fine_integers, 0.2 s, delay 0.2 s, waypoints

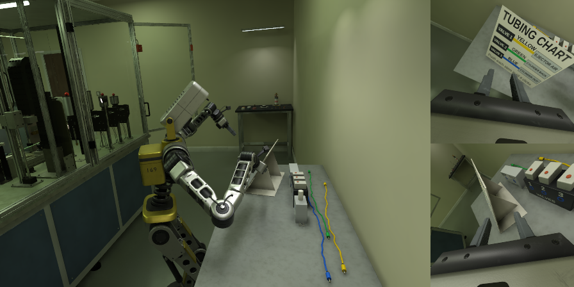R 460 -107 204, 51 70 -50, 58 -71 -40, 50. L 421 268 301, 63 -9 -77, -14 -99 0, 36. Base. Camera 31 -1359 704, 16 95 -27, 98 -18 -7
45986,-10660,20423,-22116,-5180,-9888,4994,42144,26803,30062,29051,-1992,10502,3594,0,0,0

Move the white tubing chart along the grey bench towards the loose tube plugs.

47413,-4337,16420,-19245,-6042,-9460,4994,42152,26865,30023,28946,-2144,10626,3594,-2,15,3
